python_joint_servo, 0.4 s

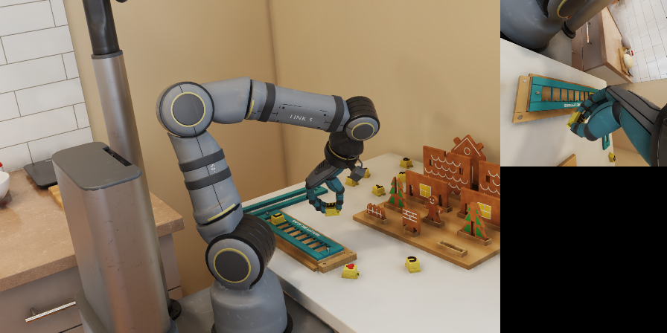R joints 47 -22 35 129 41 89 -160, 301 67 92, 33 9 -94, -63 76 -15, 17, tips 13 25 104, 18 54 105, 3 55 105. Torso joints 446. Base. Camera -358 -873 618, 43 83 -35, 86 -50 -12
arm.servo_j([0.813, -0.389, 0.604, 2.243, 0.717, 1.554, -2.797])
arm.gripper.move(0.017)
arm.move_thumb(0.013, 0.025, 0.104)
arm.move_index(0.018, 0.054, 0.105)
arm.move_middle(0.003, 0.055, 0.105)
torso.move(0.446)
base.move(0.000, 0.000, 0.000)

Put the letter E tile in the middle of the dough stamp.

arm.servo_j([0.653, -0.125, 0.928, 2.047, 0.378, 1.696, -2.798])
arm.gripper.move(0.002)
arm.move_thumb(0.015, 0.043, 0.098)
arm.move_index(0.017, 0.043, 0.101)
arm.move_middle(0.003, 0.048, 0.103)
